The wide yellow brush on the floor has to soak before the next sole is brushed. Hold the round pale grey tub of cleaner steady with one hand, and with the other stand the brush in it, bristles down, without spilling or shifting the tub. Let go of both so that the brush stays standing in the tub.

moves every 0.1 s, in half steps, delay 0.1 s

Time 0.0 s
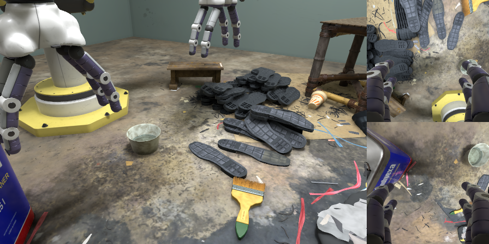C529 R431564370500600500567500575202t529383735i529616735m471616735r471384735e314491373 L534551501500600500434500425202t529617735i529383734m471383734r471617734e555429611

hold
Le502512506
Le506534510
Le509548516
Le509552512
Le508550510
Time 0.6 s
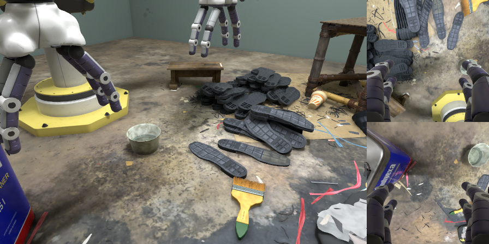C529 R431564370500600500567500575202t529383735i529616735m471616735r471384735e314491373 L534551501500600500434499425202t529617735i529383734m471383734r471617734e556434613

Le507548508
Le507544506
Le506540504
Le506538504
Le505536502
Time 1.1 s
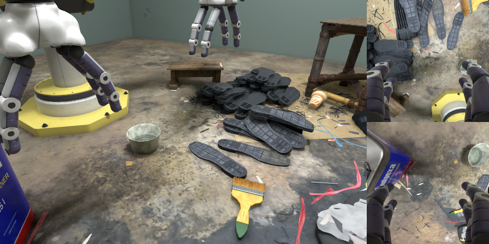C529 R431564370500600500567500575202t529383735i529616735m471616735r471384735e314491372 L534551502500600500434499425202t529617735i529383734m471383734r471617734e557444615

Le504534500
hold
Le503520501
hold
hold
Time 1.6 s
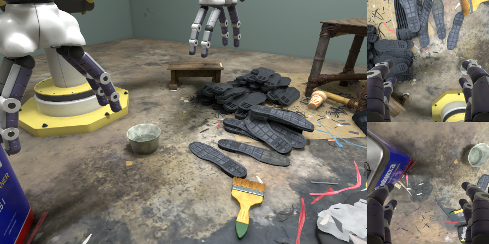C529 R431564370500600500567500575202t529383735i529616735m471616735r471384735e314491373 L534551502500600500434500425202t529617735i529383734m471383734r471617734e557450616

hold
hold
R502492516507514506500t500505500i500495500m500495500r500505500 L500508474500490500500t500493500i500507500m500507500r500493500
R503484533511528511500 L503516449500480500500t500488500i500512500m500512500r500488500
R506484543514532514500t500504500i500496500m500496500r500504500 L506526433502472499500t500489500i500512500m500512500r500489500
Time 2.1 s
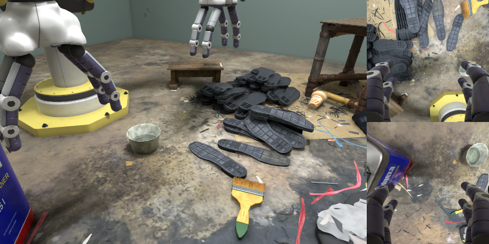C529 R431563371499600502569500572202t529385735i529615735m471615735r471385735e315491373 L534551500500600499435499424202t529614735i529385735m471385735r471614735e558454615

R504488542514530514500t500503500i500497500m500497500r500503500 L503524426502470499500t500492500i500511500m500511500r500489500e525636417
R506492541516530513500t500503500e529488508 L502524419500470500500t500494500i500511500m500511500r500489500e518628411
R505496545519532510500t500502501i500495501m500495501r500505501e520480503 L505526410499468498500t500495500i500511500m500511500r500489500e510622401
R503498544519532510500t500499500i500500499m500500499r500500499e512488502 L506530412501466497500t500494500i500511500m500511500r500489500e503614400
R502502549521534509500t500503500i500495501m500495501r500505501e504488500 L505528410500466496500t500493500i500511500m500511500r500489500
